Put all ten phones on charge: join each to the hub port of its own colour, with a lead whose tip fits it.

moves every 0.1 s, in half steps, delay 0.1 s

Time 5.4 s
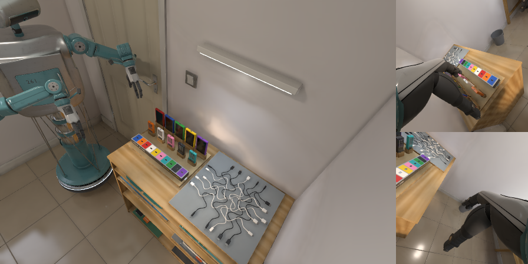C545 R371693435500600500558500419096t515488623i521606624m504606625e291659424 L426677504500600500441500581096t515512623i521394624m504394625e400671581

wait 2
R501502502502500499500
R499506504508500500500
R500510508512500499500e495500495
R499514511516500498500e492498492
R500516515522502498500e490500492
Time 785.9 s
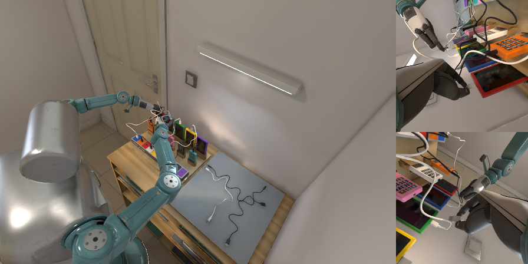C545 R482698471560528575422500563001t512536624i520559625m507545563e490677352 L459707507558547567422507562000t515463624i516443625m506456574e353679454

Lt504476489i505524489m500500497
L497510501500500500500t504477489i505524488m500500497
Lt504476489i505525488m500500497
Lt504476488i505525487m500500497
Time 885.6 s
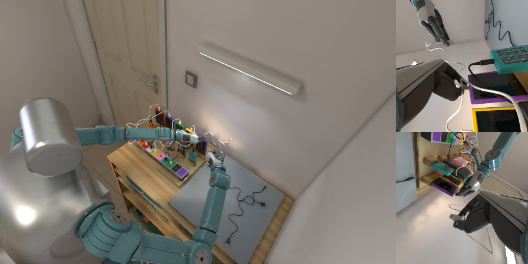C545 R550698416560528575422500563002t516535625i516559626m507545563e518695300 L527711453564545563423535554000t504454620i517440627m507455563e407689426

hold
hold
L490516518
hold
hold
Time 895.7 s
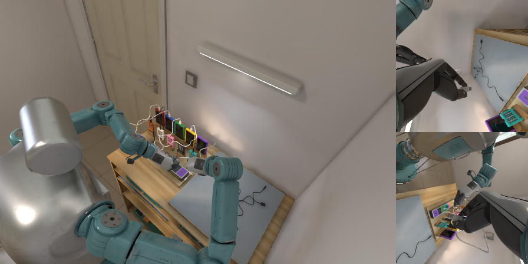C545 R519659364522586547406506533002t516535625i516559626m507545563e528663286 L496688388551566555426501568000t505464624i516445625m507455563e410664435

R469470510480472508500e510472567 L522594471512512486500
R472472510482474509500e506464552 L521592473512512486500
R476474508484478509500e502466543 L519588476511510488500
R480480508488482507500e500472532 L519580479510508490500
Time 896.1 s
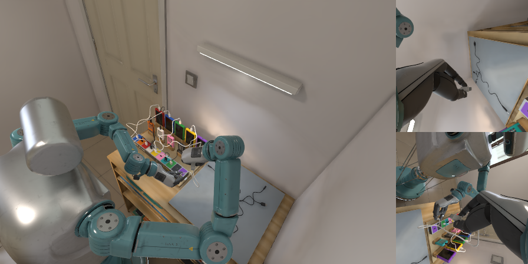C545 R512653366507593537401503511002t516535625i516559626m507545563e530658302 L501707382562555556432501574000t505464624i516445625m507455563e411677430

R484484506491486503500e499478526 L517574482507506493500e489574463
R489490505493490503500e499484519 L513570485505502496500e480586458
R493494503496494502500e499488509 L511564488504500498500e475582454
L511552491e478566458
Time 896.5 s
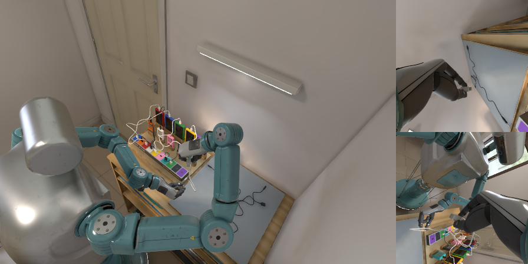C545 R508650367500595530400500500002t516535625i516559626m507545563e530653308 L505724378567548556435500576000t505464624i516445625m507455563e409692422

L509544494501498498500e481552463
R500500500500500500500 L506536495e487538469
L505528496e490526476
L502520497
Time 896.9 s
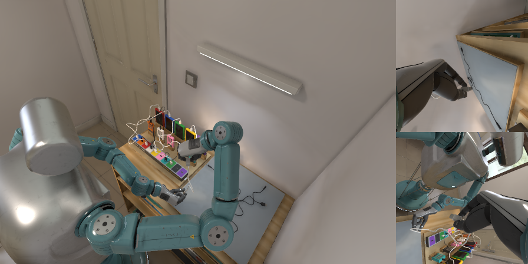C545 R508649367499596529400500499002t516535625i516559626m507545563e530652308 L507733376567547558435500576000t505464624i516445625m507455563e405704414

L501512498500498500500
hold
L500502500
hold
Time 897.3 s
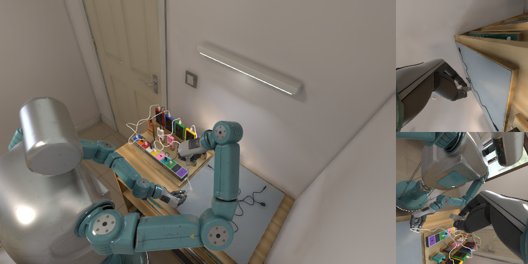C545 R508649367499596529400500499002t516535625i516559626m507545563e530652308 L507736376566547558434500575000t505464624i516445625m507455563e404706412

L500500500
Lt504490497i501508497
Lt502497499i501503499
Lt500501500i500499500
Lt500501500i500499500
Lt500502500i499498500
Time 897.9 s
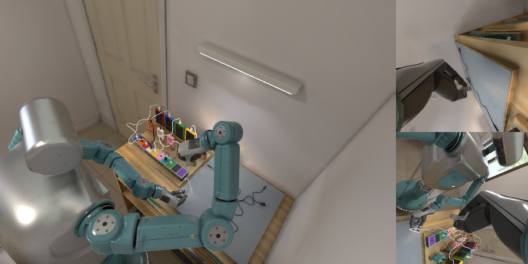C545 R508649367499596529400500499002t516535625i516559626m507545563e530652308 L507736376566547558434500575000t505465624i516444626m507455563e404706412

Lt500502500i499498500
Lt502505500i499495499m500500502
Lt506509500i499489499
Lt507508500i499490500m500501507
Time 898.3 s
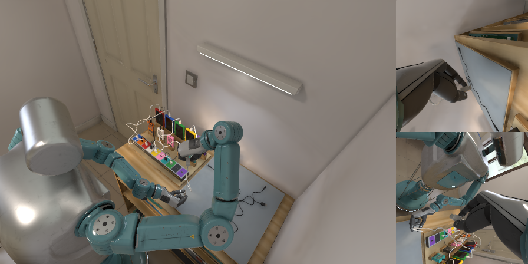C545 R508649367499596529400500499002t516535625i516559626m507545563e530652308 L507736376566547558434500575005t505468624i516442625m507455563e404706412

Lt507505500m500501504
Lm500501507
Lt503500500m500500505
Lm500500505
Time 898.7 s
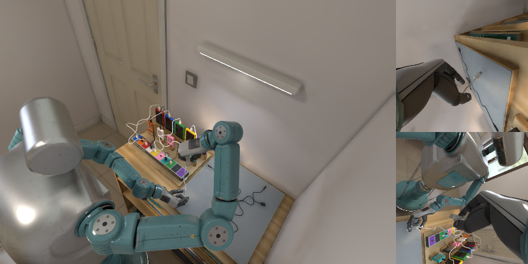C545 R508649367499596529400500499002t516535625i516559626m507545563e530652308 L507736376566547558434500575017t513476624i515431625m507457569e404706412

hold
hold
L495500497
L488498492
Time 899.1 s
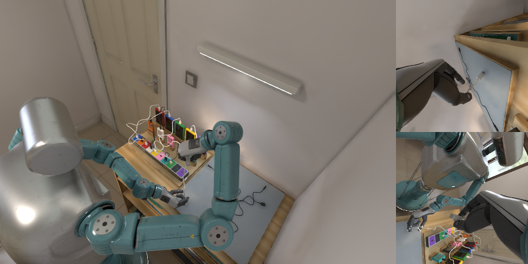C545 R508649367499596529400500499002t516535625i516559626m507545563e530652308 L507736376566547558434500575017t515476624i515431625m507457574e404706412

L480496487501502498500
L473492486504506493500
L468488493506512487500
L467484499510516482500
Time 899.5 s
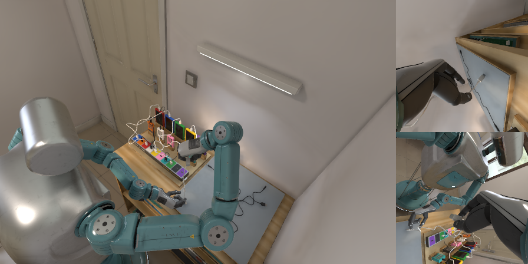C545 R508649367499596529400500499002t516535625i516559626m507545563e530652308 L503735374568545558435500576017t515475624i515431625m507457574e402707413

L465484505513518477500
L466482508514520476500
L467482509515522474500
L467482509515522474500
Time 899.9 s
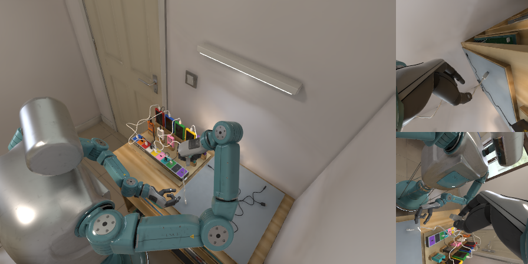C545 R508649367499596529400500499002t516535625i516559626m507545563e530652308 L496731374581529551446503584017t515475624i515431625m507457574e392709419

L467484509516520477500
L472484510513518480500
L480488508508514484500e465504512
L487494505505510489500e477504506
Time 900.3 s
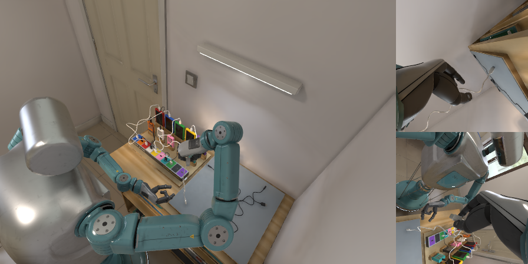C545 R508649367499596529400500499002t516535625i516559626m507545563e530652308 L490727376591509540460501592017t515475624i515431625m507457574e381711424

Le487504501
hold
L500500500
hold
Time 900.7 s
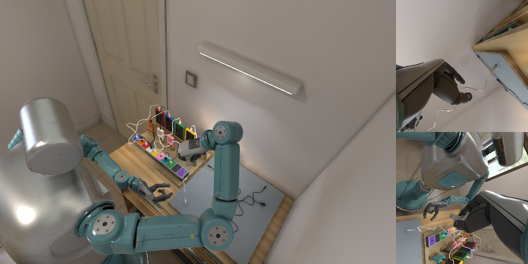C545 R508649367499596529400500499002t516535625i516559626m507545563e530652308 L488726376593504536464501593017t515475624i515431625m507457574e378712424

Rt504526489 Lt500503500i500497500
R498500503e500494500 L502500501501500503500t500508500i500491500
R498502506e500490493 L503500499500502507500t500510500i500490500
R497504508e500490493 L507502497497504512500
R496504509e499494497 L511506495494506520500
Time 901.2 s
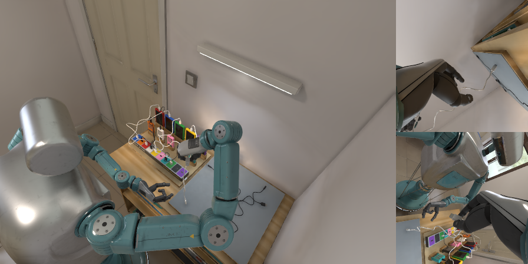C545 R507650368500596529400500499002t517535625i516559626m507545563e530651308 L489726376593506535464500593027t515482624i515424625m507457574e379710426

R494502508 L512508496492506526500
R496502507 L514508497491506530500
L515510496492508533500
L518508495492508533500
